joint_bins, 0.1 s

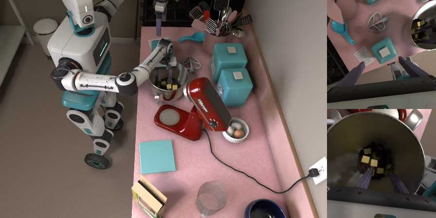R joints 99 4 -94 78 99 -89 145, 462 37 91, 0 0 -100, -95 -32 0, 60. L joints 129 57 -97 104 117 -109 50, 390 288 268, 0 0 -100, 0 -100 0, 128. Torso joints 393. Base. Camera 634 -901 1186, -10 56 -82, 98 22 3

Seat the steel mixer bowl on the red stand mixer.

133 128 132 127 132 123 125 89 128 128 128 128 128 128 128 255 128 128 128 128
